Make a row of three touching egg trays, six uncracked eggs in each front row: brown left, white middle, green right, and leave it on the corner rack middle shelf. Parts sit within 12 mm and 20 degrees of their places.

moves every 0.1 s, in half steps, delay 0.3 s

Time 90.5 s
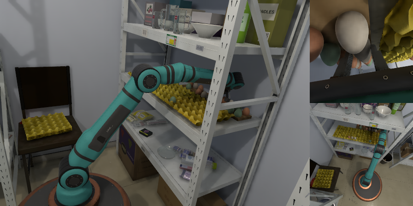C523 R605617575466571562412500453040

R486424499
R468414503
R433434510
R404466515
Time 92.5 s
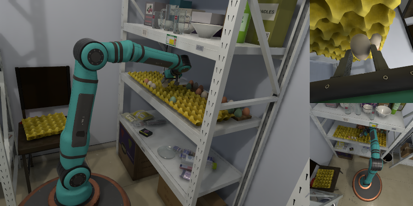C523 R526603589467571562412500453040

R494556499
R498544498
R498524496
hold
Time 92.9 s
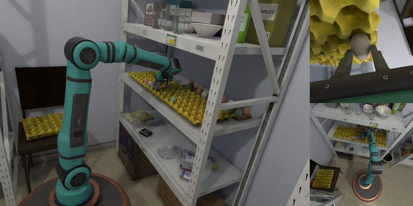C523 R516611590467571562412500453040

hold
hold
R498498498500500500513
hold
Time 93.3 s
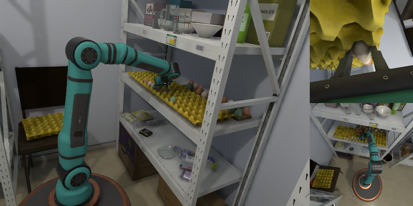C523 R515616590467571562412500453040

hold
hold
R500484498
R500462498
R516446498
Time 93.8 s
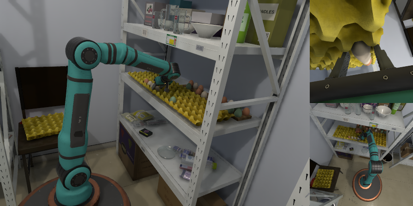C523 R515616590467571562412500453053

R549444497
R585458496
R611478494
R619492493
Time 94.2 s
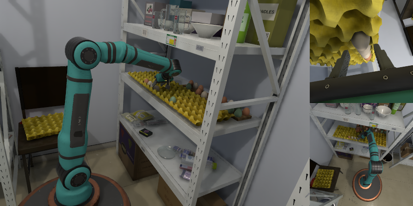C523 R517610590467571562412500453053

R623498494
R623500494
R625500496
R625498494
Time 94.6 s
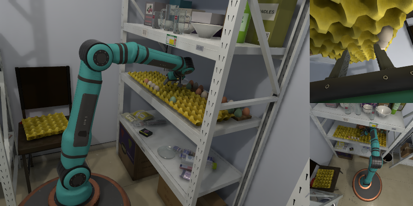C523 R537606590466571562412500453053

R625498494
R623498494
R623500494
R623500496
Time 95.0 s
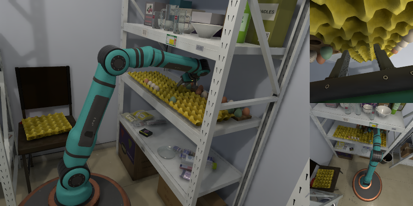C523 R557606589466571562412500452053

R621498495
R607498494
R583498496
R553498495
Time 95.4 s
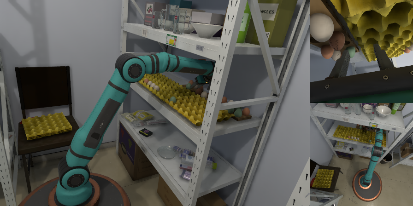C523 R583607588466571562412500453053

R524496498
hold
hold
hold
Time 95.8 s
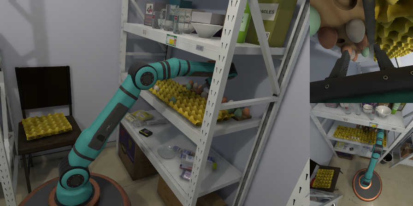C523 R598607588466571562412500453053

hold
R498516498
R498536498500500500497
R498550498
R498548496
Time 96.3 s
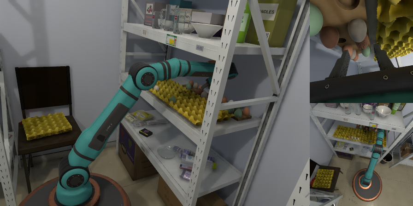C523 R598607588467571562412500453053

R498532496500500500497
R498514496
R498502498500500500497
hold
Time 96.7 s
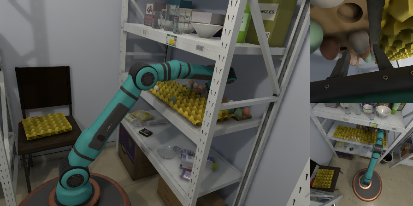C523 R598615588467571562412500453050

R498496498500500500497
hold
R498496498500500500497
hold
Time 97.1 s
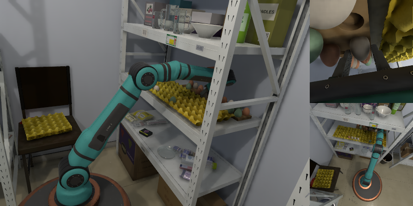C523 R598617588466571562412500453044

R498490498
R498468498
R490444497
R466426495
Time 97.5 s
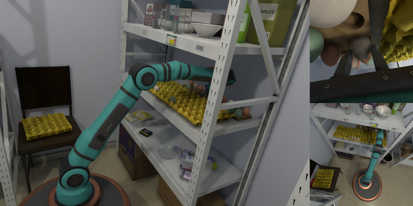C523 R598617588467571562412500453040

R436426492
R405446487
R385474485
R375494482
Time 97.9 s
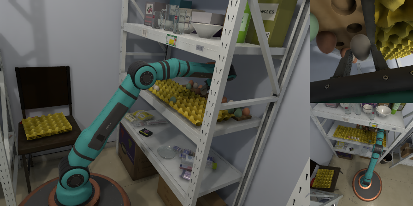C523 R595608588466571562412499453040

R373498482
R371496484
R371496484
R371496482
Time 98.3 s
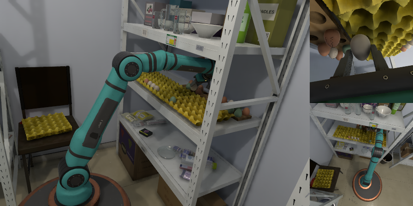C523 R575603585467571562412500453040

R373496482
R373496482
R373498484
R377506484
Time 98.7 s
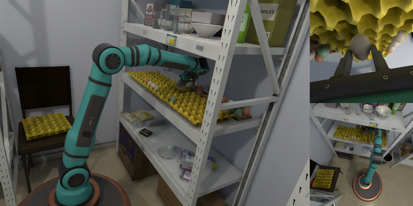C523 R551603583467571562412500453040

R391518486
R427540489
R463556492
R488556497
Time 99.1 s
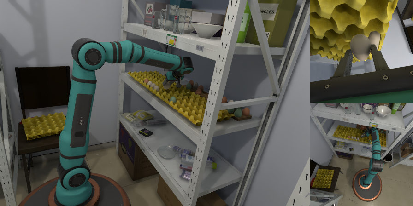C523 R528604580467571562412500453040

R496544498
R496522498
hold
hold
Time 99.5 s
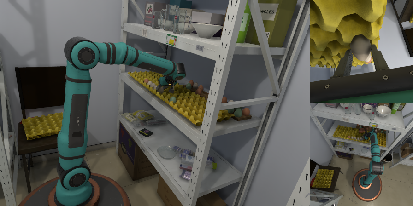C523 R522614579466571562412500453040

hold
R500496498500500500513
hold
hold
R498498498
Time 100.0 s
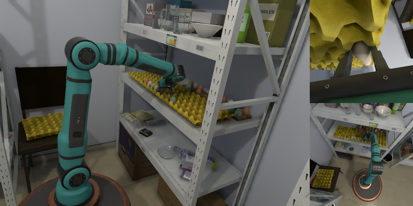C523 R521616579466571562412500453040

R498490498
R498470498
R508450499
R538444504
R571454511
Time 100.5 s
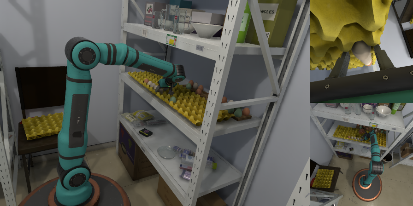C523 R521616579466571562412500453053

R599472517
R613488519
R621496519
R623498520
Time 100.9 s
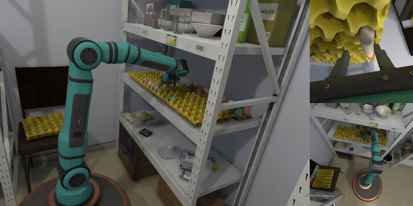C523 R527607580467571562412500453053

R623500520
R621500519
R621498521
R621498519
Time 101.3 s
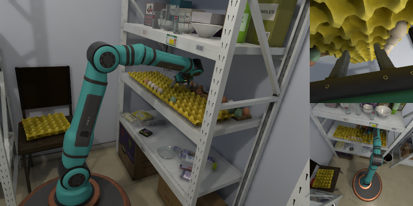C523 R549606584466571562412499453053

R621498519
R621498519
R621498521
R621498521
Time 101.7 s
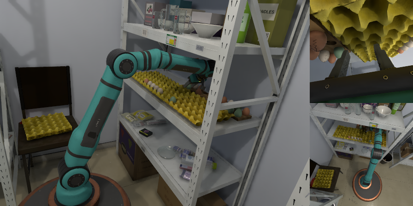C523 R569606588466571562412499453053

R619498521
R611498518
R589498514
R560498508
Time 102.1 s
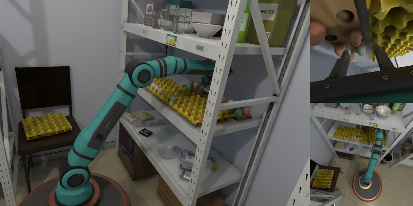C523 R594606593466571562412499453053

R530496503
hold
hold
hold
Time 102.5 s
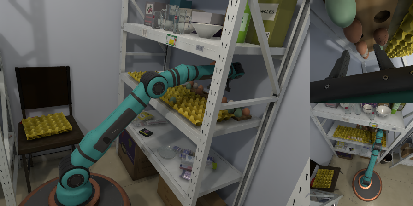C523 R611607596466571562412499453053

R498518500
R498538500502500500497
R498550498
R496546498500500500497
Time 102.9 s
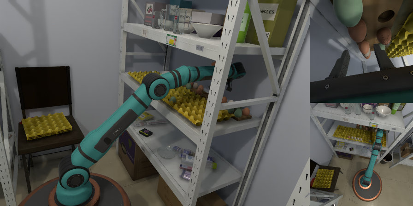C523 R613607596466571562412500453053

R496530498
R496514498500500498497
hold
R498498496500500500497
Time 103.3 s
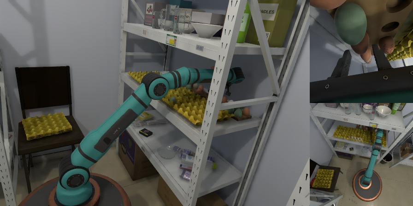C523 R613614596466570562412500453047

hold
R498498498500500500497
hold
R498494498
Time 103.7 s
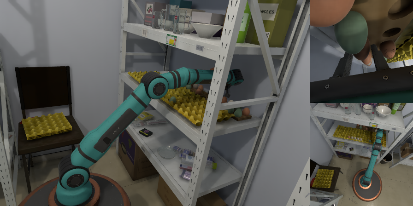C523 R613617596467571562412500453042

R498474498504500502500
R496448498508500505500
R484418500511500507500
R465404507513500507500
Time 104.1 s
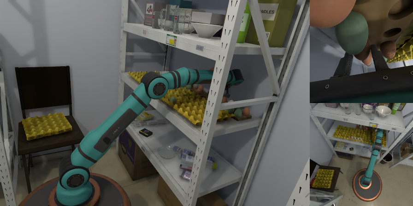C523 R613617596467571563412501453040

R432426518
R403460529
R384488535
R382496535
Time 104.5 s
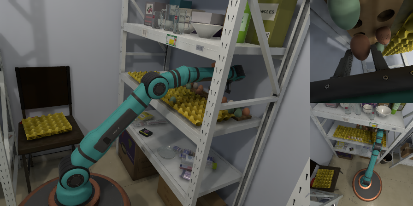C523 R611605597464566566412500453040

R382498535498500498500
R382498535
R380498537496500498500
R380498535
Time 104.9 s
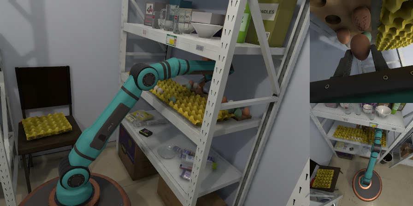C523 R592601603464564568412500453040

R380498535
R380498535498498500500
R380498535496498498500
R380498535
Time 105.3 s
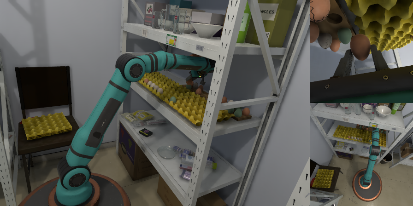C523 R573601609465566567412500453040

R380496535
R380496535498500500500
R382498537
R380498537496500500500
